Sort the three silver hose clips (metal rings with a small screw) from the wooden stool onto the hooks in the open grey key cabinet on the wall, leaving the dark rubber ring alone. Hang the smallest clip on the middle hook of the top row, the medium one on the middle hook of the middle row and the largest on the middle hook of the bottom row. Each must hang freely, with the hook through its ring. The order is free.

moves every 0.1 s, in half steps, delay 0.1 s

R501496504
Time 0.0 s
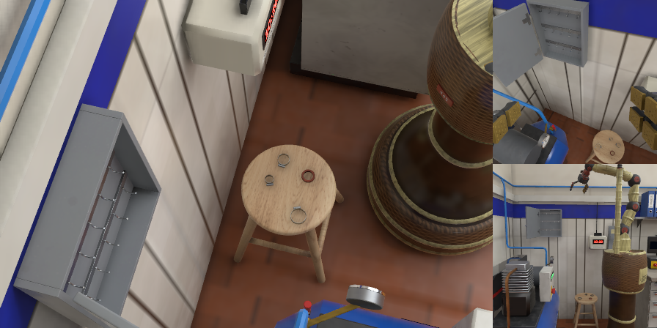C569 R566727385422561485482501598132e641712494

R500504506
R495516510499502498500
R488532514499504498500
R482548516499506498495
R475568520497508497500
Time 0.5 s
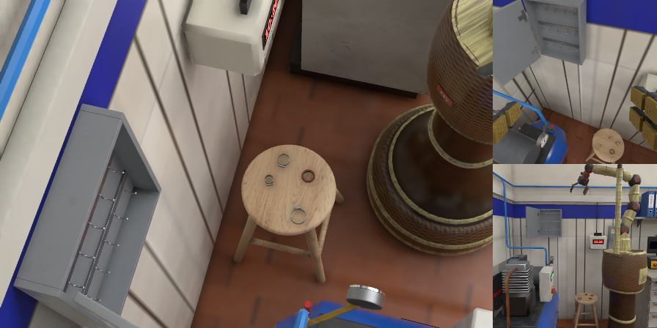C569 R563734386422562487485502599129e642712495

R470584526497510497495
R467592529499512496500
R467596529498512494497
R466598527498512494500
R464598527498512494496
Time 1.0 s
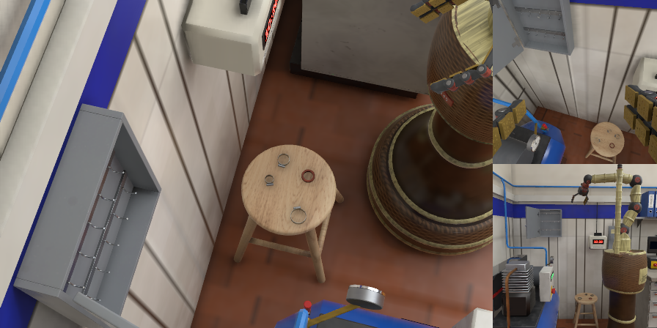C569 R555756392424564492494504600122e645714495

R465600529499512496500
R465600529499512496497
R467598529498512494500
R465596529498512494497
R464598527498512494500
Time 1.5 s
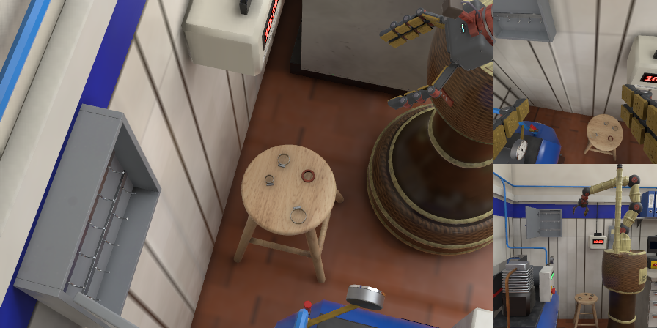C569 R545785399427568500506506600113e645714488

R464600527499512496497
R466598527499512496500
R466598527499512496497
R466598527496512495500
R467600529496512495497
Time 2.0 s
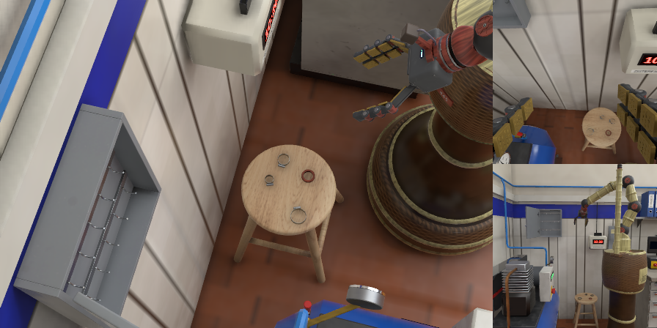C569 R535812405431572507518507598108e639715475

R469600528499512496500
R468600526499512496497
R468600524499512496500
R468600526499510496497
R470600526497510497500
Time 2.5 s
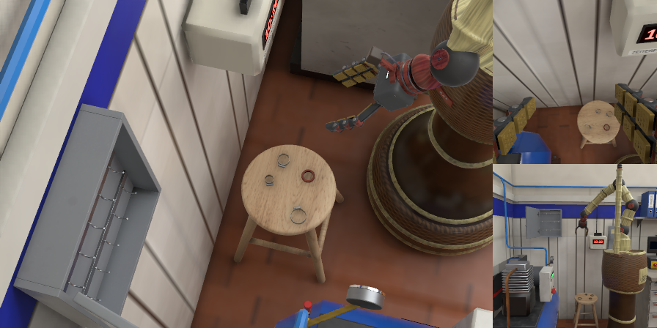C569 R527837411435574513528507596102e629719464

R470600526497512497497
R470600526497512497500
R471600523499512496497
R472600525499512496500
R472600525496510495497
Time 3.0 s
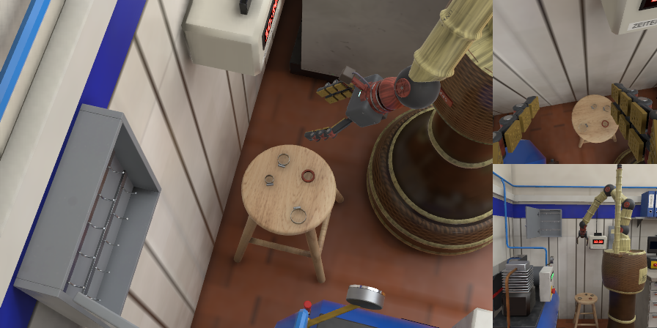C569 R518867418440578520540507591094e609732448

R472602525496510495500
R474600525497512497497
R473602523497512497500
R473602523497510497497
R473602523499510496500
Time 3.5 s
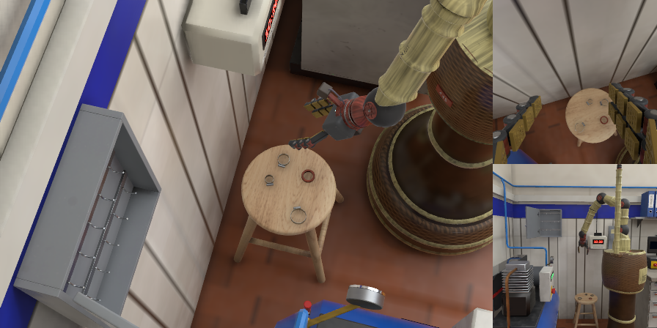C569 R511895423447581524550507586086e591749439

R475602522499510496497
R475602522497510497500
R477602521497512497497
R477602521497512497500
R477602521497510497497
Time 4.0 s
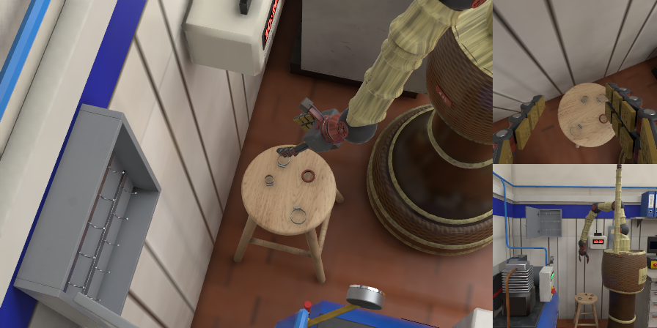C569 R505923429454584529560505580080e575770434

R477602521497510497500
R477602521497510497497
R477604521497510497500
R475602522497512497497
R475602520497512497500
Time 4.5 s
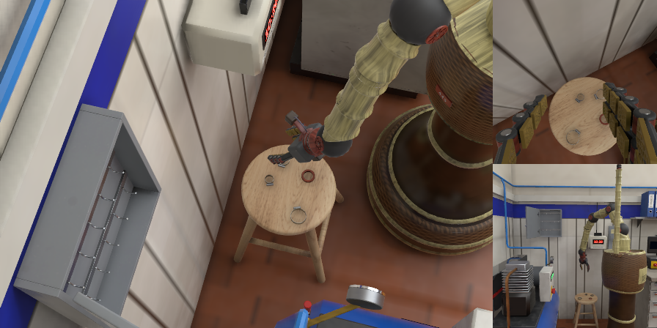C569 R499951435461586532568504573072e562794432

R477602520497510497497
R477604521497510497500
R477602521497510497497
R479604519497510497500
R480604516498510499497
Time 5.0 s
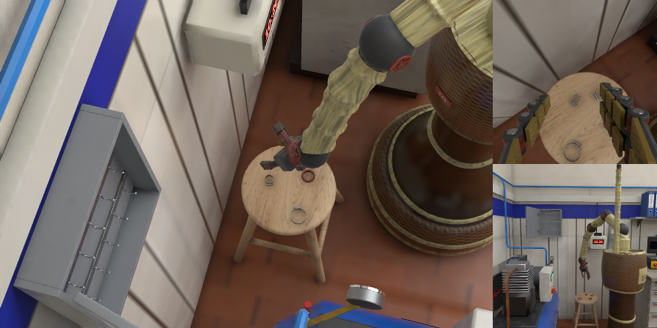C569 R493979440469589534576502565066e551820434

R482604518498510499500
R484600517497510497500
R488590514497510497500
R491578511498508499500
R494558508498506501500
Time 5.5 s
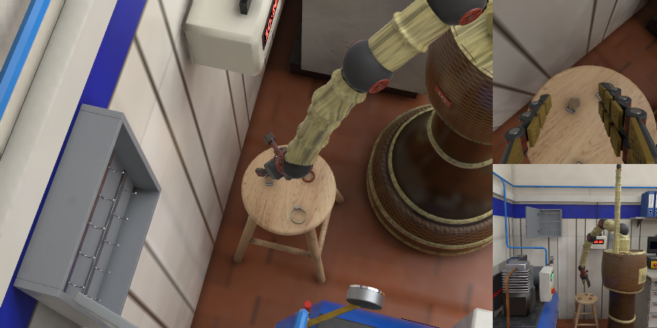C569 R490999444475590536582500558063e546842436

R495538506498504501497e509558510
R496520501
hold
R500498500
hold
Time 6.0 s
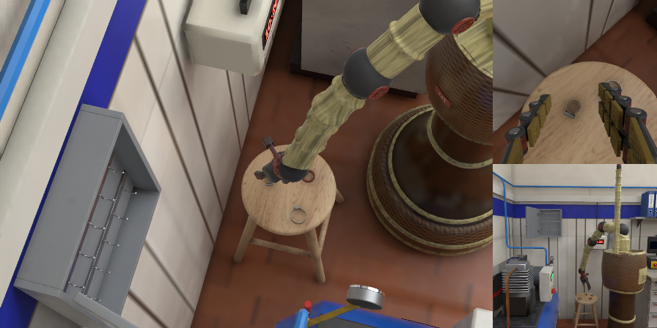C569 R489999445476590536583500556063e547853438

hold
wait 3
R502494501
R502492501
hold
hold
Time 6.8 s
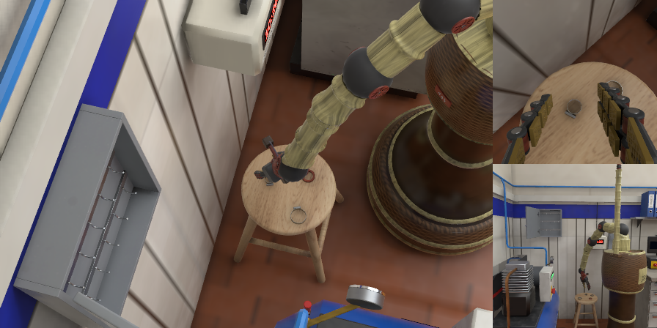C569 R489999445476590535583500556060e547853438

hold
R502510499500500500496
R502524499500500500488
R502540499
R499548498500500500486
R499546498
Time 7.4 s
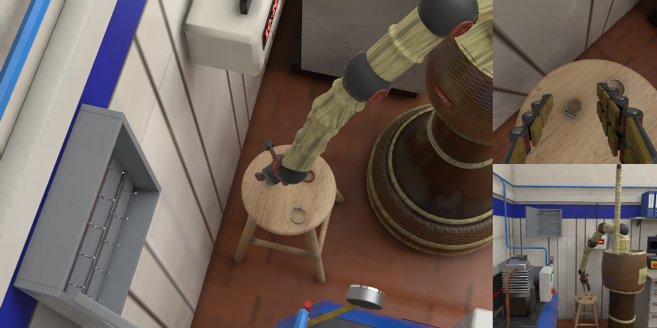C569 R489999445476590536583500556052e548862438

R502538499
R502530499
R502528501
R500520500
R502514501
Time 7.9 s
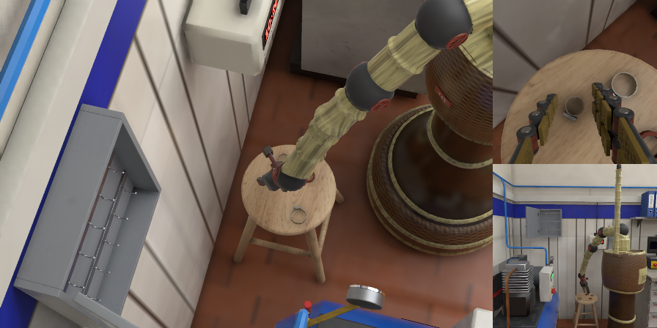C569 R488999444477590536583499556046e551873439

R502506499
hold
hold
R502496501500500500474
hold
hold
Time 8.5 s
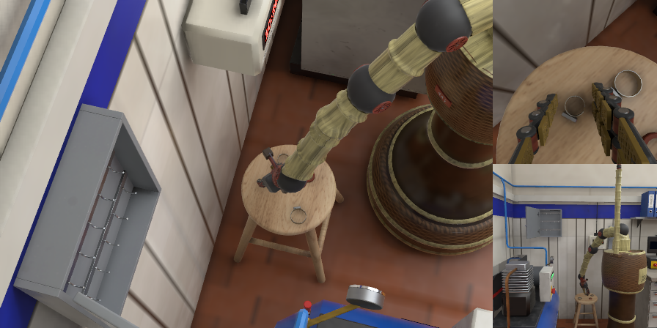C569 R488999444477590536583499556046e551874439

hold
hold
hold
hold
hold
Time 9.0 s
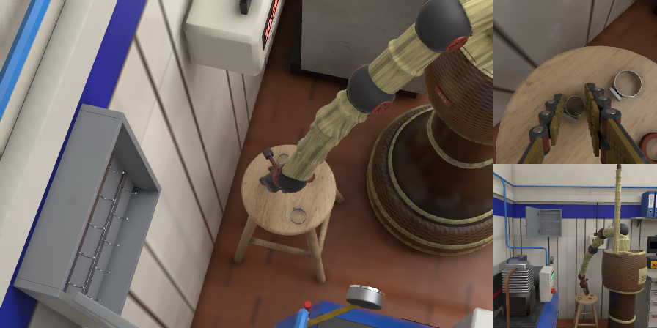C569 R488999444477590536583499556027e551874439

hold
hold
R502494501498500501490
R502484501
R501470502
R501452502
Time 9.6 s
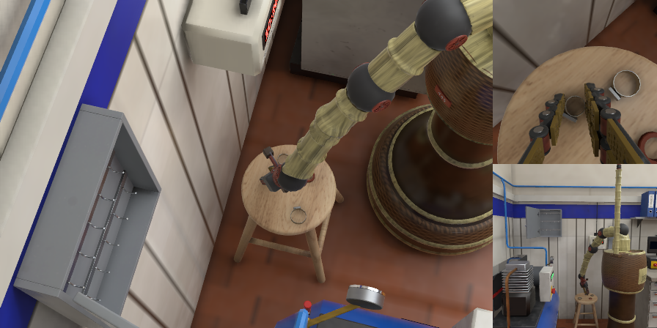C569 R489999444476591535583500556026e550871439

R501442502502500499500
R502444501
R502454501
R502472501
hold
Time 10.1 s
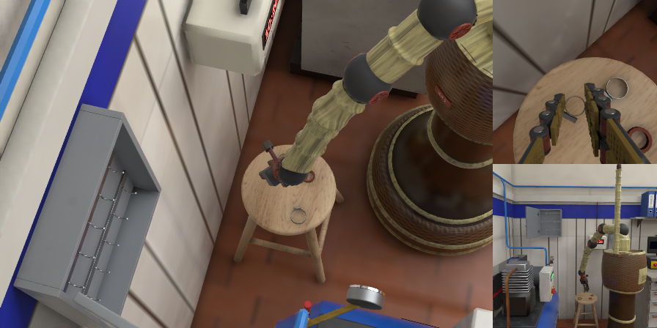C569 R489999444476590535583500556026e548858437

hold
hold
R500476500501498502500
R499454498502496506500
R498428494505494509500
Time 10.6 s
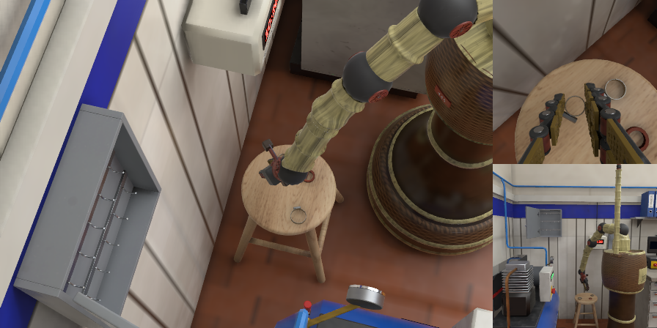C569 R488999444474590535582501557026e548854437

R503416491507494508500
R499400482507494510500
R496392474510494512500
R495390462510492514500
R495394456510492512500
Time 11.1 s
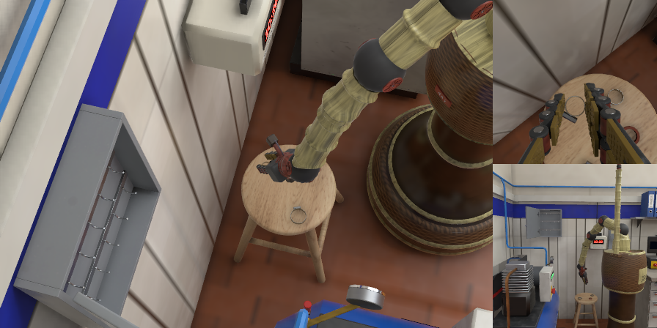C569 R487986438462584539577506563026e553832431

R494396452510494512500
R491396450510494512500
R493396448510492514500
R491394448508492514500
R493396450508494512500
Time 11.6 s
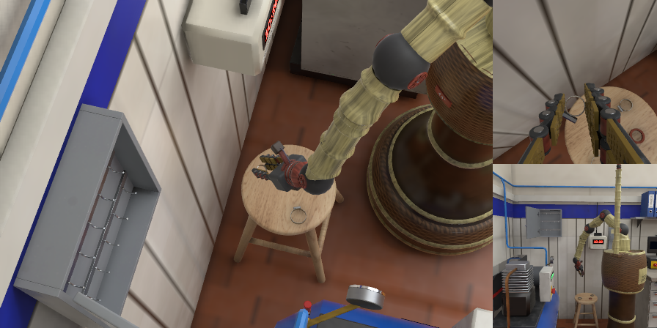C569 R485960424450576542571509569026e561814423

R491396448508492512500
R491396450510492512500
R491394450510492514500
R491394448510494514500
R489394449508494514500
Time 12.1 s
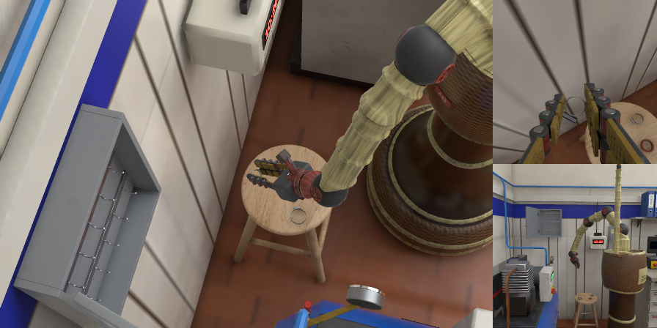C569 R483933410438566543565512575026e568797417

R489396451508492512500
R488394452508492512500
R488394452508492514500
R485394450508492514500
R486396452510492514500
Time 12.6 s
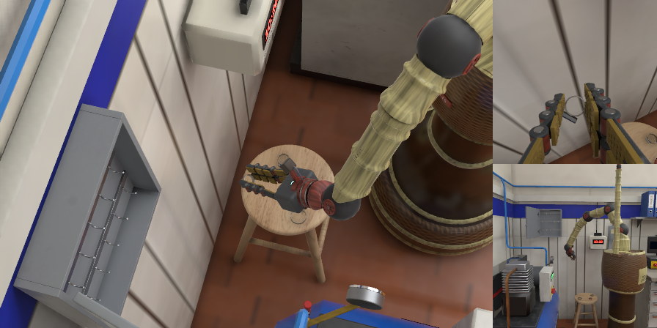C569 R480906397428555542557514581026e576784413

R486396452510492514500
R484396453508492512500
R484396453508492512500
R482394453508494514500
R482396453508492514500
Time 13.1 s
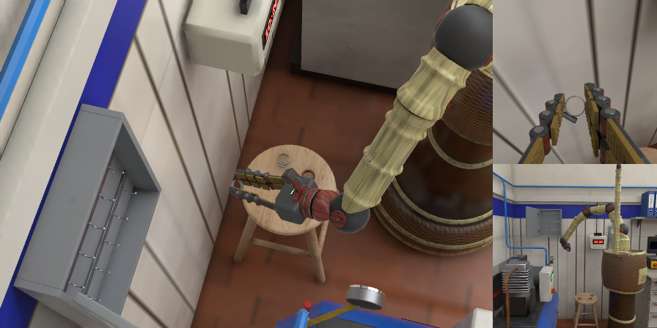C569 R476882385420545540550513586026e580776412

R480394454507492515500
R480394454507492515500
R480396456508492514500
R480396454508492514500
R478396454508492512500
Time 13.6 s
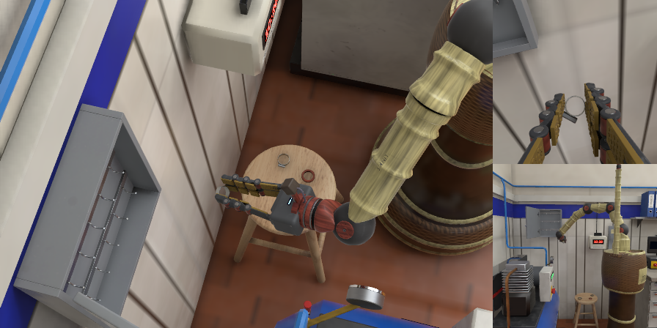C569 R470853370412530537542512590026e584767410

R476396455508490512500
R477394457508490514500
R477394457508492514500
R476394455508492514500
R476398455508490514500
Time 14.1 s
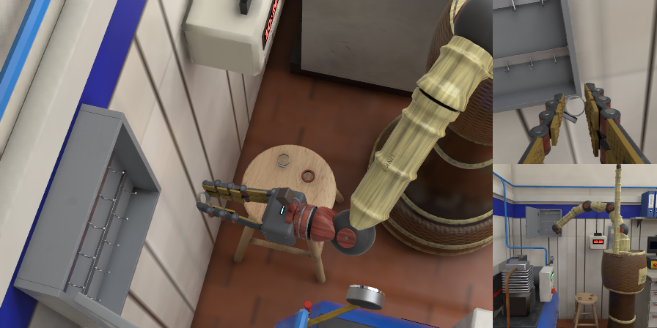C569 R463826357407517532534509594026e585762409

R477396457507490515500
R477394459507490515500
R475392457508490514500
R475396457508490514500
R473396458508490514500
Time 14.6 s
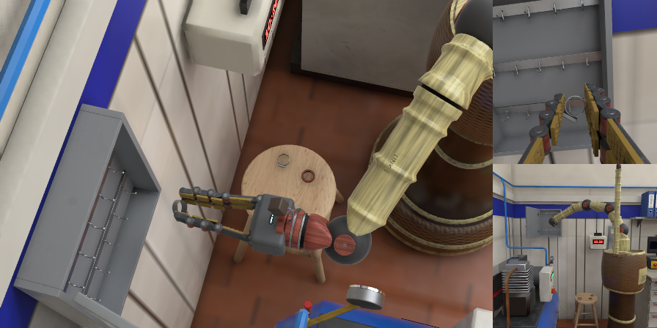C569 R456800345403504525525506597026e585760407

R471396459508490514500
R468396464508490512500
R465400469506492513500
R464412477506492513500
R468430485505492511500
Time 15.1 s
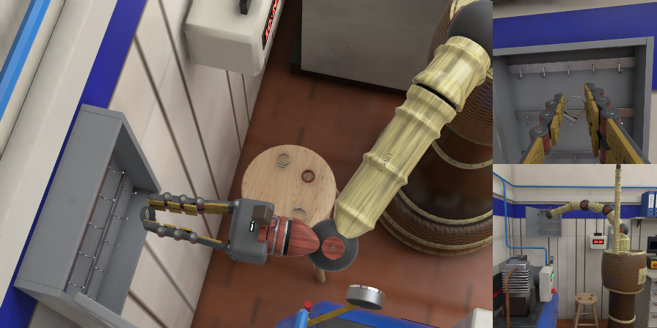C569 R448776335402493519519502598026e582760404

R476448490504494507500
R486462496504496505500
R494480500501496504500
hold
hold
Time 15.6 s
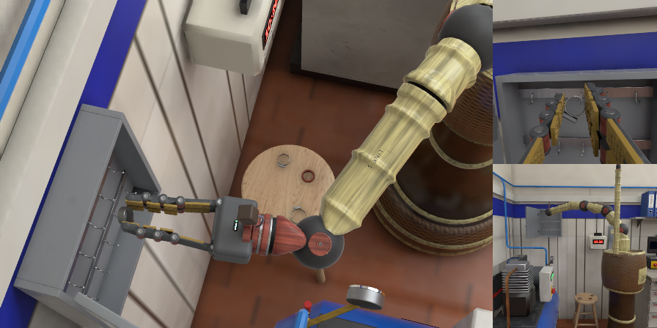C569 R443767332402487514514500599026e579762404

hold
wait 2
R502496508
R503496510
hold
hold
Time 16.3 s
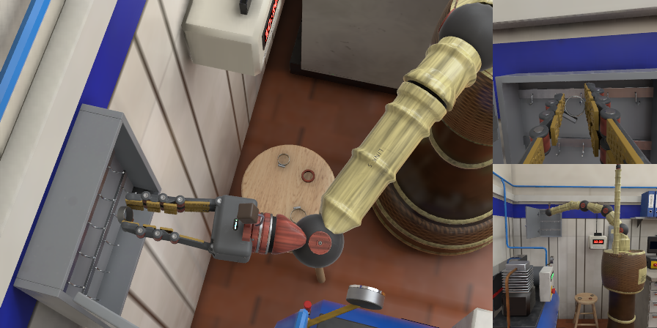C569 R443767333402487514514500599026e579761404

hold
R490502507
R479506513
R463510517
R456510520500498500500
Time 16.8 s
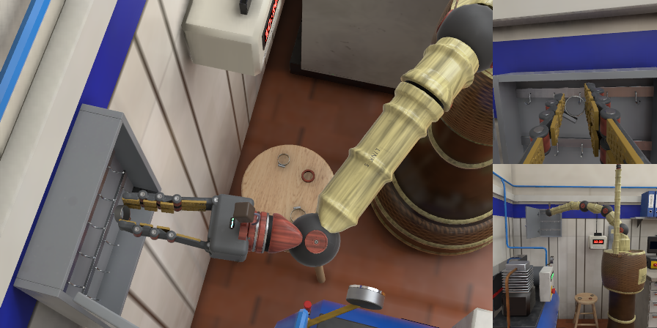C569 R440768334402487514515500599026e576764404

R459510517
R467508516
R476502511
R481502512500498500500
R481500512
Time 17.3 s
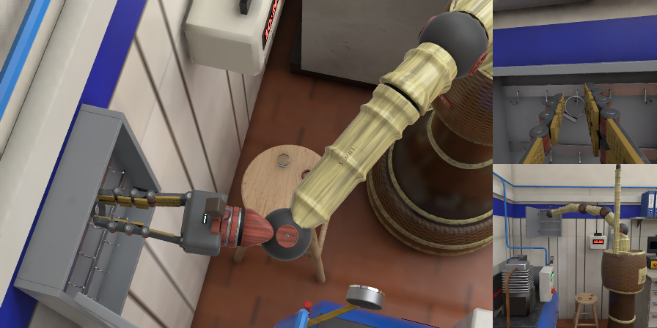C569 R430771336402488514514500599026e571768404

R481502512
R484506509
R490508507
R498506507
R502504506498500501517
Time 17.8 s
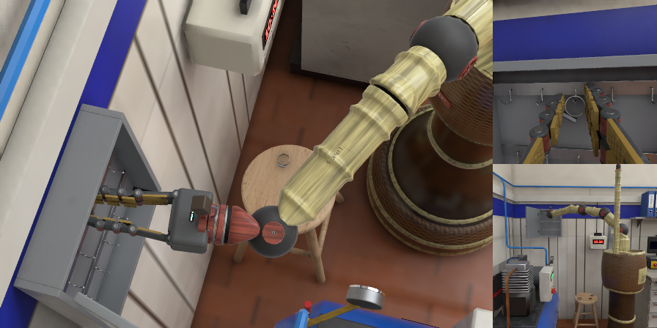C569 R425774338402488513513500599026e568771404

hold
R502498506500500500500
hold
hold
hold
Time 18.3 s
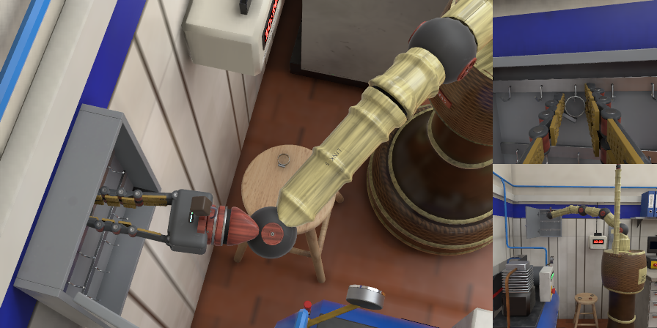C569 R425775338402488513513500599032e568771404

hold
hold
hold
hold
R516496504
R529496500
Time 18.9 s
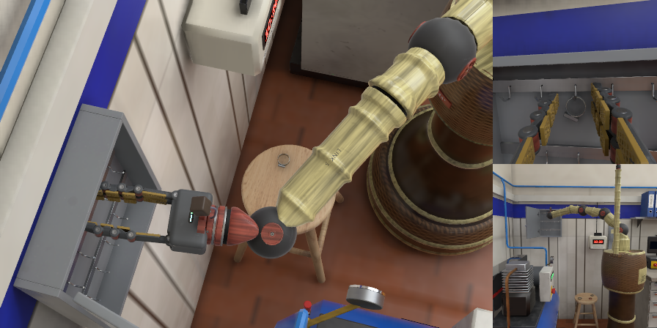C569 R426775338402488513513500599043e568771404

R544496495
R554496492
R566496489497504497500
R574502488493508492500
R580522497492510488500
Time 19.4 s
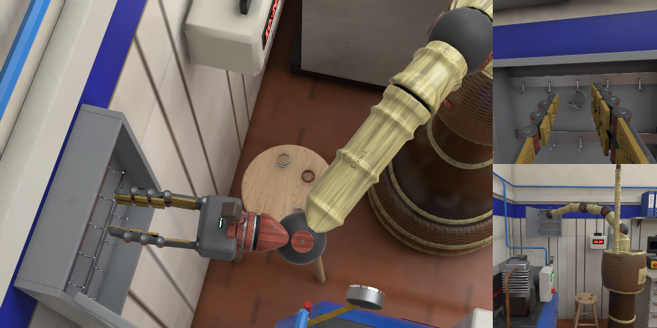C569 R441775334402490515515501599044e577764404

R579544514490512486500
R561568536490512486500
R541582552490512488503
R527594561492512488500
R524596560492512486500
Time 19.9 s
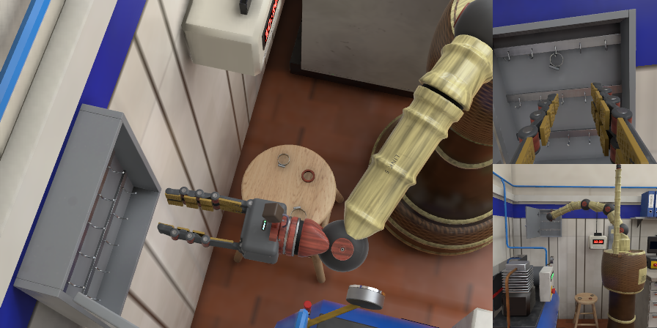C569 R455793342403502524524507597043e584759406

R528596558490510486500
R530592558490510488500
R532592559492512488500
R530592558492512488500
R528594558490512486500
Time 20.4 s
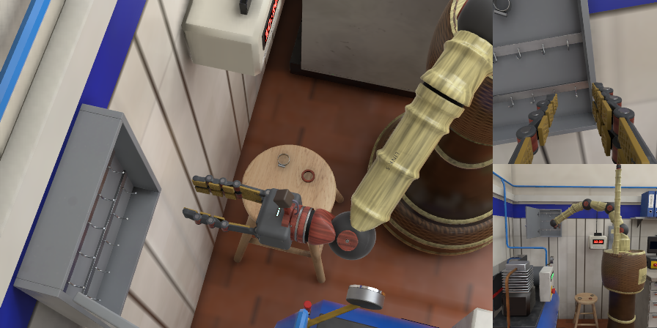C569 R463818356406514532533511594046e586759409

R528594558490512486500
R528592558492512488500
R530592558492510488500
R529592556490510488500
R527590556490510488503
